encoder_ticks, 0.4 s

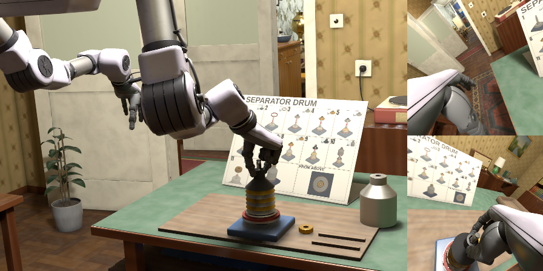R joints -28 12 110 -21 -57 74, 311 -387 166, 13 11 -99, 57 -82 -2, 11, tips 15 27 124, 22 61 125, 5 45 63, -12 43 56, -28 40 51. L joints 29 -14 63 164 56 -172, 635 25 223, 0 0 -100, -100 0 0, 96, tips 15 12 123, 26 -105 124, 5 -106 125, -16 -106 122, -40 -102 103. Torso joints 672. Base. Camera -1055 -567 575, 95 22 -22, 21 -98 -6
1724,2182,3295,1812,1395,2891,11,15,27,124,22,61,125,5,45,63,-12,43,56,-28,40,51,2380,1892,2765,3908,2687,86,96,15,12,123,26,-105,124,5,-106,125,-16,-106,122,-40,-102,103,672,0,0,2048

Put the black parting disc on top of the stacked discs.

1723,2185,3296,1816,1398,2887,13,14,26,124,22,62,125,5,44,63,-12,43,56,-28,40,51,2380,1892,2766,3908,2687,86,96,15,12,123,26,-105,124,5,-106,125,-16,-106,122,-40,-102,103,672,0,0,2048
